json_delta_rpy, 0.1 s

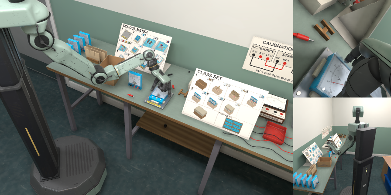R 726 -24 843, -17 -19 -97, 72 -70 1, 76, tips 17 -9 148, 18 120 150, 8 54 81, -13 50 72. Base. Camera 282 -1187 1947, 21 70 -68, 96 -26 2

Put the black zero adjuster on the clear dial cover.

{"arm": {"position": {"x": -0.2, "y": 0.1, "z": 6.4}, "grip": 0.63, "thumb": {"thumb_x": -0.1, "thumb_y": 1.3, "thumb_z": 0.3}, "middle": {"middle_x": 0.0, "middle_y": -1.3, "middle_z": 2.2}, "ring": {"ring_x": 0.0, "ring_y": -0.9, "ring_z": 2.7}}}
